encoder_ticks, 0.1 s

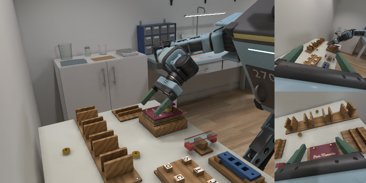R joints 104 51 -85 133 -155 84 83, 533 -191 95, 78 1 -62, 1 -100 0, 100. L joints 8 72 39 127 -41 45 -60, 432 292 286, 47 -87 -13, -88 -45 -17, 110. Torso joints 343. Base. Camera 890 516 451, -37 -86 -35, -91 42 -6
3227,2629,1081,3565,281,3001,2996,100,2135,2869,2488,3489,1581,2556,1366,110,343,0,0,2048

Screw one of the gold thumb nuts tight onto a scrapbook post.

3286,2573,1095,3488,429,3006,2894,67,2135,2868,2487,3489,1581,2556,1365,110,344,0,0,2048
